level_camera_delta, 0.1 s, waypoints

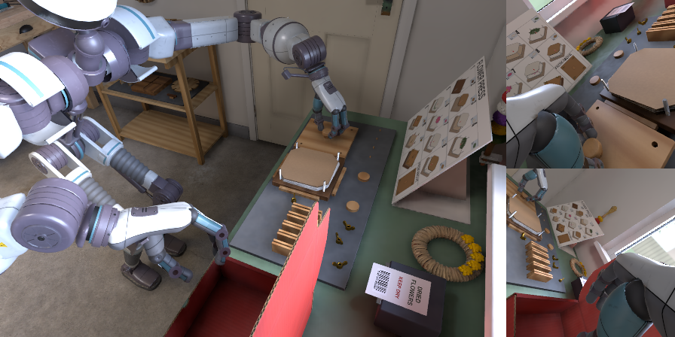R -133 531 344, 42 88 -22, 86 -31 42, 46, tips 22 25 153, 30 92 154, 6 91 154. L 195 685 928, -1 100 0, -63 0 78, 29, tips 21 -32 153, 30 -82 155, 6 -80 154. Base. Camera 740, -5 67 74, 100 7 0

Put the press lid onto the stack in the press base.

R500500500500500500501t500500500i500501500m500500500 L500500500501501500494t500494500i500498500m500503500 B500500500
